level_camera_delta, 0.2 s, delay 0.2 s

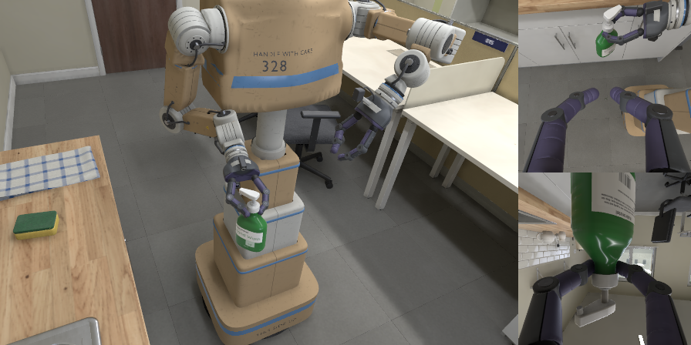R 29 618 627, 29 31 -90, 95 0 31, 17, tips 0 -17 145, 0 17 146. L 223 483 700, -55 80 -24, -40 0 92, 13, tips 0 15 146, 0 -15 147. Camera 776, 4 62 78, 100 -7 0

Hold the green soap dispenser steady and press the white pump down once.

R396499477500527500485t500521489i500468483 L502499501500500500499i500499500
